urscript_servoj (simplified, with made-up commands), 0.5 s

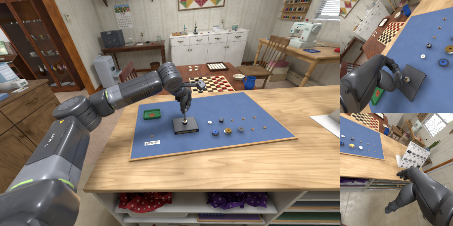R joints 9 130 28 120 111 -62 47, 428 -264 300, 0 0 -100, 100 0 0, 96, tips 15 -12 123, 21 106 124, 4 106 125, -13 107 122, -28 104 102. L joints 98 51 -79 94 62 -77 50, 623 285 128, 0 0 -100, -99 -12 0, 24, tips 15 -27 124, 23 -66 126, 6 -67 125, -10 -42 56, -22 -42 51. Torso joints 191. Base. Head 31 29. Camera 160 53 492, 66 46 -60, 52 -85 -8
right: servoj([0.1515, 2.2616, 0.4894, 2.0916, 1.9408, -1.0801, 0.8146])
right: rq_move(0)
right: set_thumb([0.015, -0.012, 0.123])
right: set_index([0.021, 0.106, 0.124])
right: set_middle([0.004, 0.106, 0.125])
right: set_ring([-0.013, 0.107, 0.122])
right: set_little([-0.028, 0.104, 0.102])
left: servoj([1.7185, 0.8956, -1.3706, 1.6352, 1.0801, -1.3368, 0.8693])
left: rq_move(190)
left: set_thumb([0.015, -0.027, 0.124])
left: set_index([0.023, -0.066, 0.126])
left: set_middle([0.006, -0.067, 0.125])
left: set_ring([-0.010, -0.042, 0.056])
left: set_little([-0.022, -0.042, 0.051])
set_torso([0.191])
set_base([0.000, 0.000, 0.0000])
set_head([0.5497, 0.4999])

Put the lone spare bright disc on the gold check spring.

left: servoj([1.6946, 0.9008, -1.3750, 1.6425, 1.0625, -1.3170, 0.8798])
left: rq_move(229)
left: set_thumb([0.015, -0.038, 0.121])
left: set_index([0.023, -0.060, 0.124])
left: set_middle([0.006, -0.062, 0.124])
left: set_ring([-0.011, -0.042, 0.057])
left: set_little([-0.021, -0.041, 0.052])
set_base([0.000, 0.000, -0.0002])
